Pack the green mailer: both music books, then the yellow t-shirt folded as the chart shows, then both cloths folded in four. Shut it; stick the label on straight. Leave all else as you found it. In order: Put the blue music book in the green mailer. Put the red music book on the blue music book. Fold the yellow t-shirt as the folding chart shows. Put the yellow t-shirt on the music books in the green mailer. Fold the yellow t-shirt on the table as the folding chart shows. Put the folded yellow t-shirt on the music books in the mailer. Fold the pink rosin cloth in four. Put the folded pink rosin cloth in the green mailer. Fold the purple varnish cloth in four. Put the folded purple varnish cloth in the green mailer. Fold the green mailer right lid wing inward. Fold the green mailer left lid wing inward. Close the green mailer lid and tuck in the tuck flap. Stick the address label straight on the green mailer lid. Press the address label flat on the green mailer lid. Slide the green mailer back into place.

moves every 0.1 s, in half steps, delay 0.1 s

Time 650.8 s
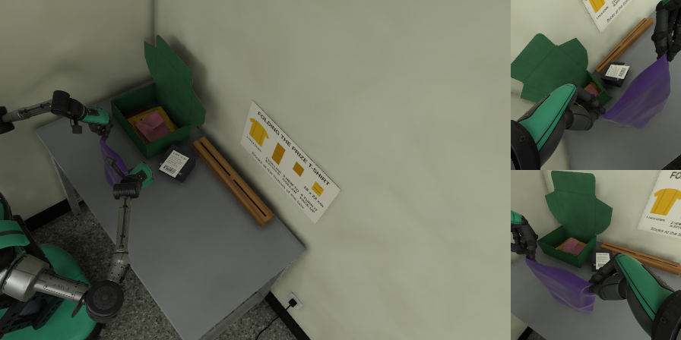C556 R451826443461584537569500572000t514540625i521550626m505549625r487547622l472549609e456790321 L420823479500600499416500446000t514447619i527449625m503443626r488451622l473450609e330823480

R507494504497508497500 L505506507502488501500
R503496503498504499500 L503502503503494500500
R502498501
hold
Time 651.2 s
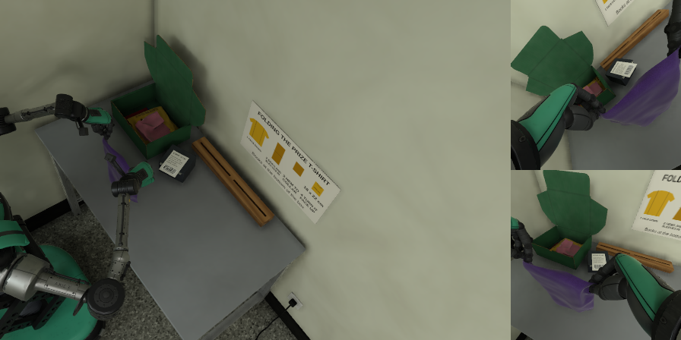C556 R452826443462585538571500570000t514540625i521550626m505549625r487547622l472549609e456790322 L421824480500600501418501443000t514447619i527449625m503443626r488451622l473450609e331823479

hold
hold
hold
hold
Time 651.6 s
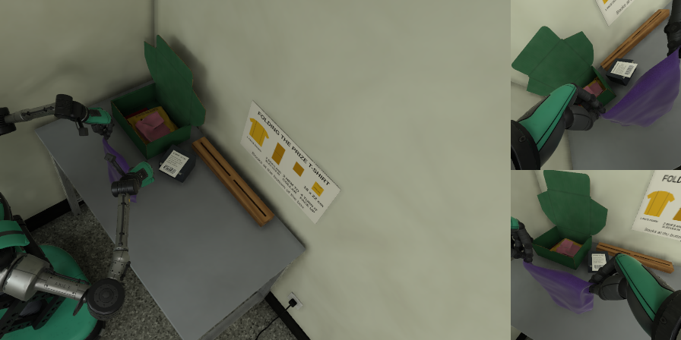C556 R452826443462585538571500570000t514540625i521550626m505549625r487547622l472549609e456790322 L421824480500600501418501443000t514447619i527449625m503443626r488451622l473450609e331823479

hold
hold
hold
hold
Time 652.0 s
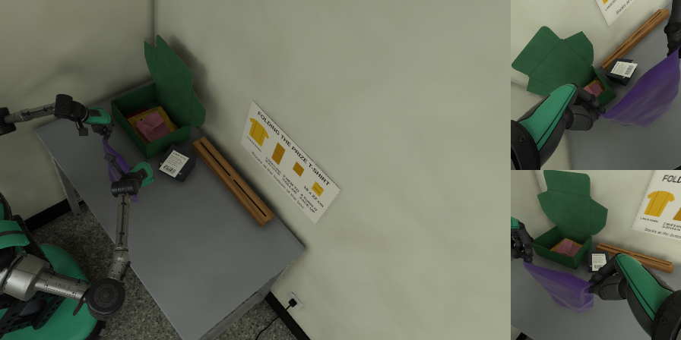C556 R452826443462585538571500570000t514540625i521550626m505549625r487547622l472549609e456790322 L421824480500600501418501443000t514447619i527449625m503443626r488451622l473450609e331823479

hold
hold
hold
hold
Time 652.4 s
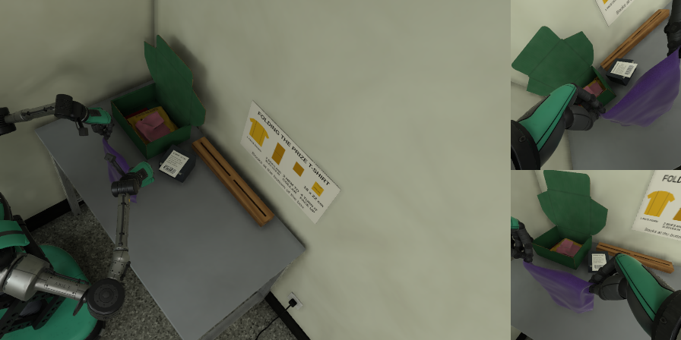C556 R452826443462585538571500570000t514540625i521550626m505549625r487547622l472549609e456790322 L421824480500600501418501443000t514447619i527449625m503443626r488451622l473450609e331823479

hold
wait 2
R507500504500500497500 L505500507500498500500
R518500510498502496500 L513502516
R528500516497504495500 L522502524501496498500
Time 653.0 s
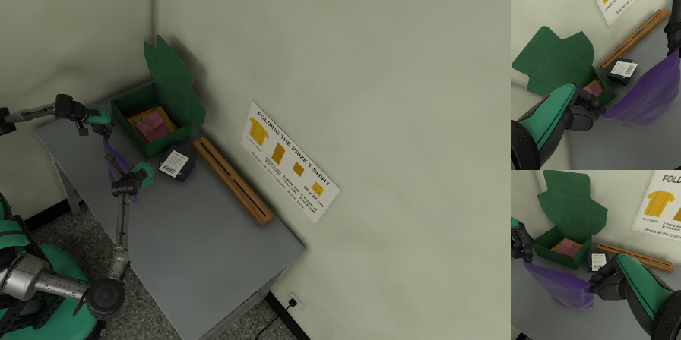C556 R454826444464585537571500570000t514540625i521550626m505549625r487547622l472549609e456790323 L422824481500600501418501442000t514447619i527449625m503443626r488451622l473450609e332823480

R533500520497504492500 L526502528501496496500
R536500523497504492500 L527504531501496496500
R536500523498504493500 L528504532503496497500
R534502521 L529504530
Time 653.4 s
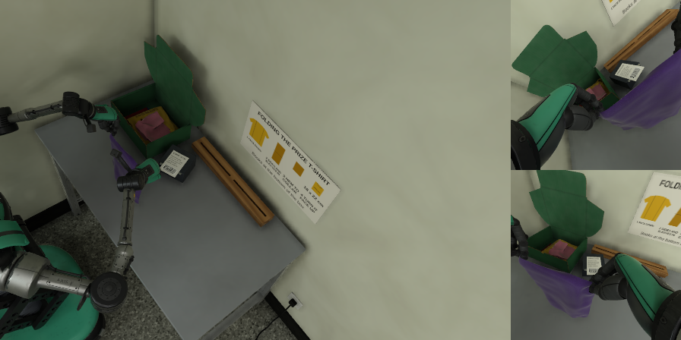C556 R460826448468588536573498569000t514540625i521550626m505549625r487547622l472549609e457791329 L427824486502600501420502440000t514447619i527449625m503443626r488451622l473450609e334822479

R533506523501502496500 L529508528
R532512524 L529512527503500497500
R530516523 L528516526
R524518515501500498500e501502514 L520520520503500497500
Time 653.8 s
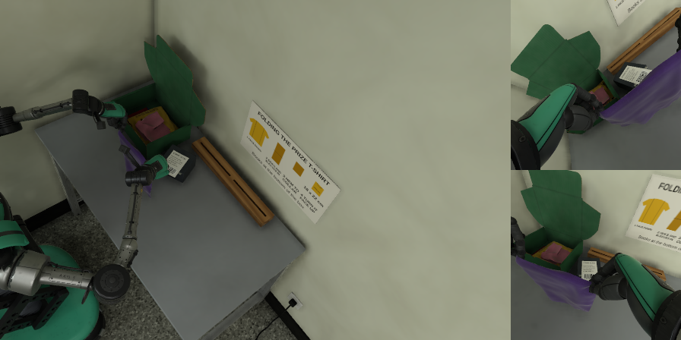C556 R467828454471588537573496568000t514540625i521550626m505549625r487547622l472549609e458792334 L433826492503600502420504440000t514447619i527449625m503443626r488451622l473450609e338821479

R512520508503500497500 L508520509503500497500
R495522493504500495500 L491524495504500495500
R482526482507500495500 L477524483505500494500
R474526472507502495500 L470526477505500494500
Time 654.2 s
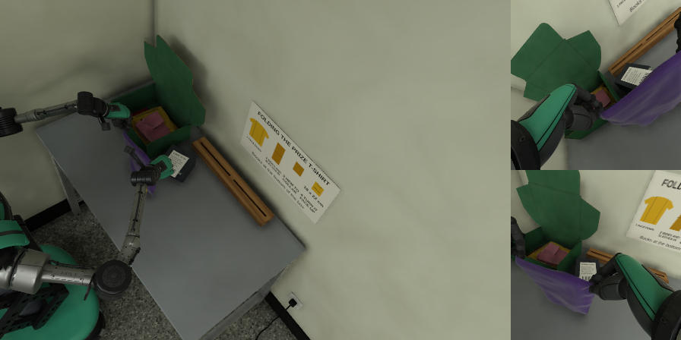C556 R468832455472588538573493568000t514540625i521550626m505549625r487547622l472549609e457793333 L435831493506600504420507440000t514447619i527449625m503443626r488451622l473450609e334824478

R468524470505500494500 L465524473505500494500
R465524467505500494500 L462524470504500495500
R463526466504500495500 L461524469504500495500
R462530465504500495500 L461528469504500495500
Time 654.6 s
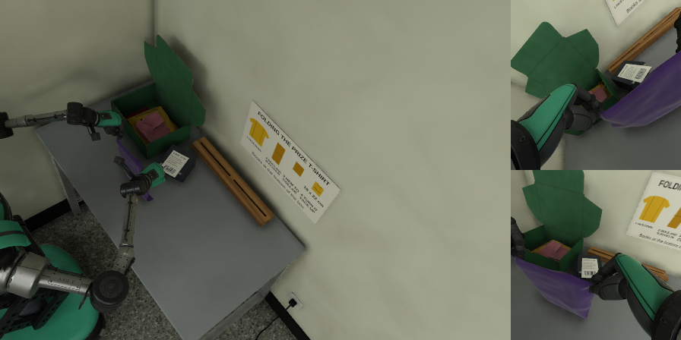C556 R461837449476587542573488567000t514540625i521550626m505549625r487547622l472549609e456796326 L428836487510599507421513440000t514447619i527449625m503443626r488451622l473450609e325829477

R462532465504500495500 L459532468504500495500
R462534468504500495500 L459536468503500497500
R464534469 L462536470503500497500
R467534471 L465534473
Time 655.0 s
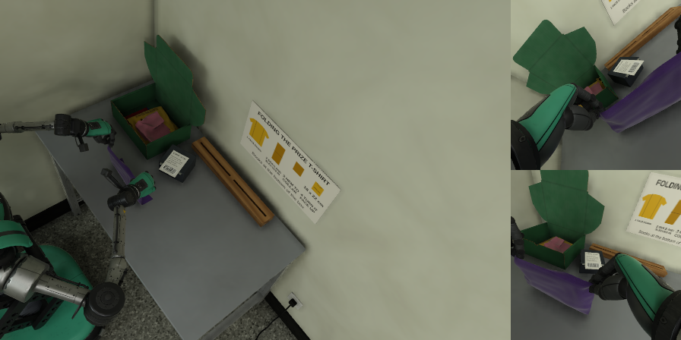C556 R454844443479587544572483567000t514540625i521550626m505549625r487547622l472549609e453799319 L420842481514599510421517441000t514447619i527449625m503443626r488451622l473450609e315833474

R471532472e491502477 L468532476
R472530474 L473530477499500502500
R474528475499500502500 L474528478497500503500
R477526478497500503500 L474526481
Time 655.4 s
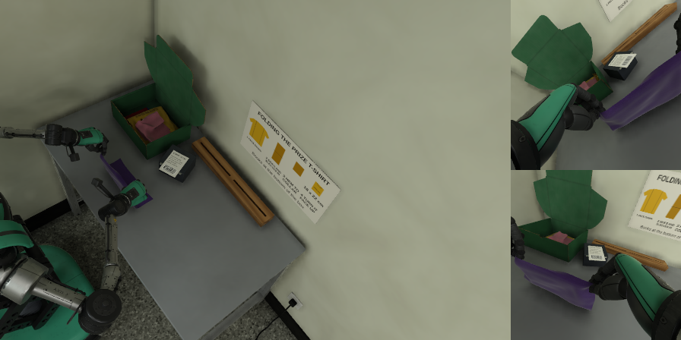C556 R448850437479587544572483567000t514540625i521550626m505549625r487547622l472549609e452800315 L415849476514599510421517441000t514447619i527449625m503443626r488451622l473450609e308834472

R479522482497500503500 L477522483499500504500
R483518486497500503500 L483518486
R489514488 L488512490497500503500
R495506493
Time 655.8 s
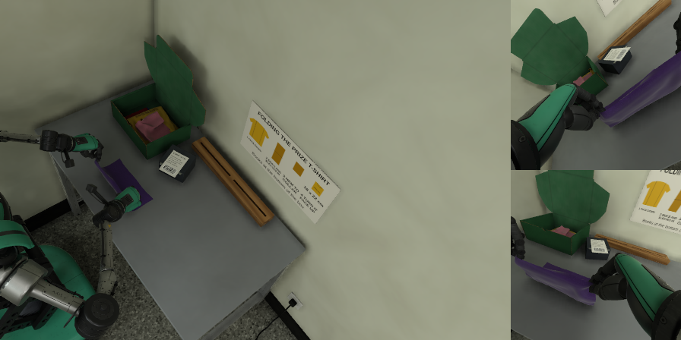C556 R444855434477587543573486567000t514540625i521550626m505549625r487547622l472549609e451801313 L410853472512599509421515441000t514447619i527449625m503443626r488451622l473450609e305835471

L497502500
hold
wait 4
R498506499496500505500 L497504500497500503500
R494514500494500508500 L493512499495500509500
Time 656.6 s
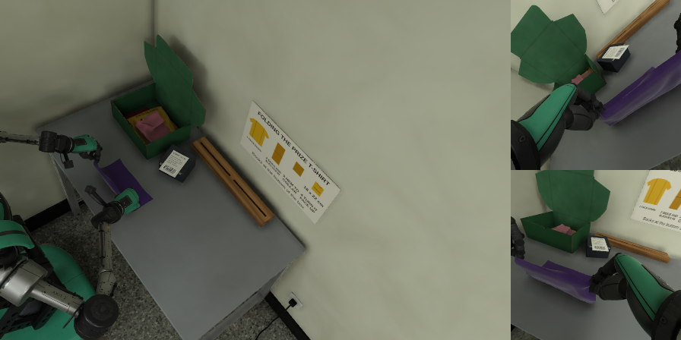C556 R443855434477587543573486567000t514540625i521550626m505549625r487547622l472549609e451801313 L410854472511599508421514440000t514447619i527449625m503443626r488451622l473450609e305835471

R495518503490500512500 L493518499491500513500
R493520505487500515500 L494522500489500517500
R496518507484500515500 L496520505489500517500
R501516511484500515500 L502518510487500518500
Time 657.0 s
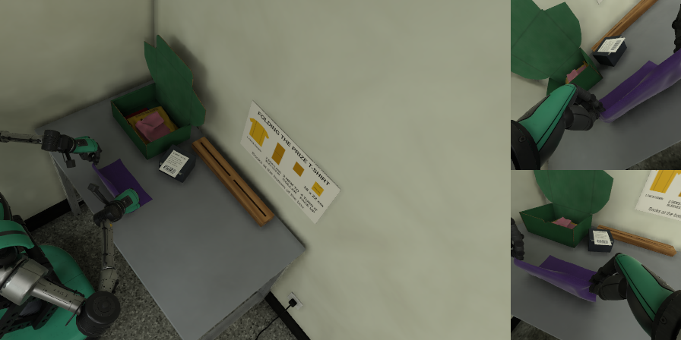C556 R441860434469588536573499568000t514541625i521550626m505549625r487547622l472549609e452802317 L408858471501600501420502440000t514447619i527449625m503443626r488451622l473450609e307835471

R508514518483500514500 L508514515486500520500e535494511
R514514520480500514500 L514512517485500521500
R519512524479498516500e515492550 L519512521485500521500
R525510524479498519500e513490553 L523512522485500521500
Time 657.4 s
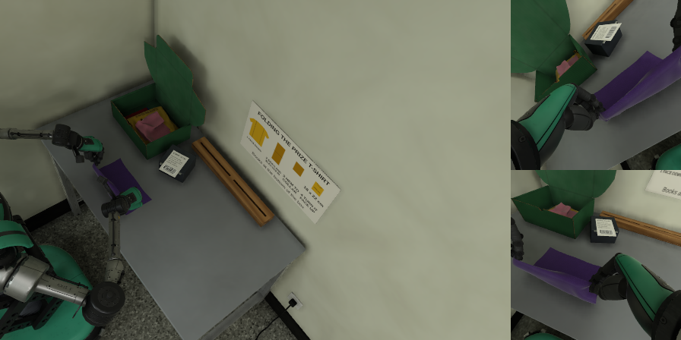C556 R443863437459588524573515567000t514541625i521550626m505549625r487547622l472549609e454802326 L410861474487599491421484441000t514447619i527449625m503443626r488451622l473450609e316834473

R529512525480500520500e510494553 L526514525485500521500
R530514526482502521500 L530514526485500521500
R529514525484500518500 L530514523486500520500
R527512523487500515500 L527514523489500517500
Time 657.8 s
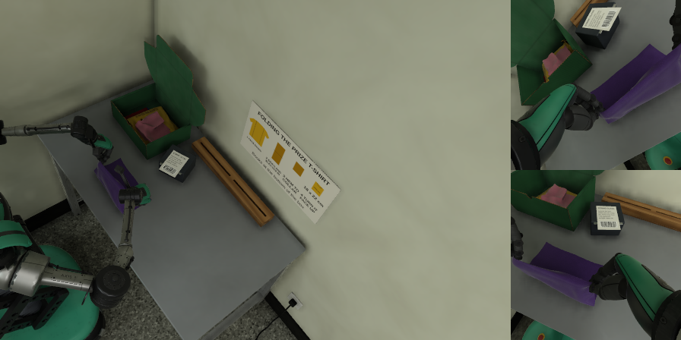C556 R448866442447584511569535564000t514541625i521550626m505549625r487547622l472549609e456802338 L415864479472594479425465444000t514447619i527449625m503443626r488451622l473450609e328831473

R526516519488500511500 L524516521490500512500
R521518518489500509500 L521518518491498511500
R518518516494500508500 L518520516494498508500
R517518514495500506500 L515520516496500507500
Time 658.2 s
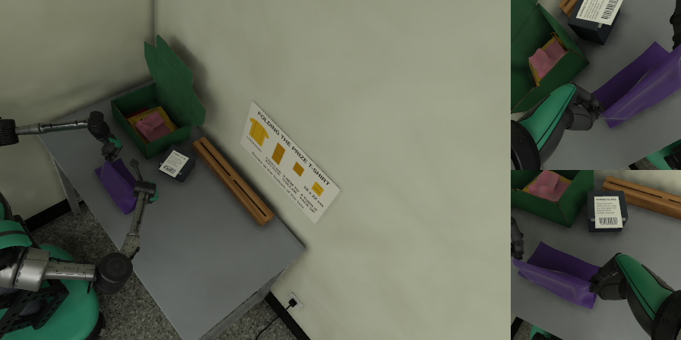C556 R453869446440580504565546561000t514541625i521550626m505549625r487547622l472549609e455803346 L419868483463589472429454446000t514447619i527449625m503443626r488451622l473450609e337829473

R513516509496500505500 L512516510498500506500
R509512508496502505500 L509510508497500503500
L505506504499500502500
hold
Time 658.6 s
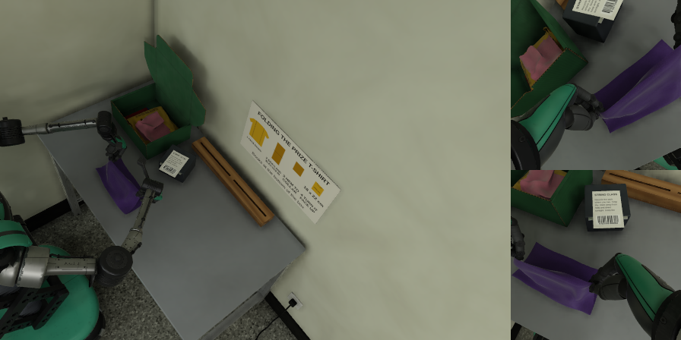C556 R455872448437577502563550559000t514541625i521550626m505549625r487547622l472549609e454805350 L422871485460587469431450448000t514447619i527449625m503443626r488451622l473450609e341827472

hold
hold
R501500498
hold
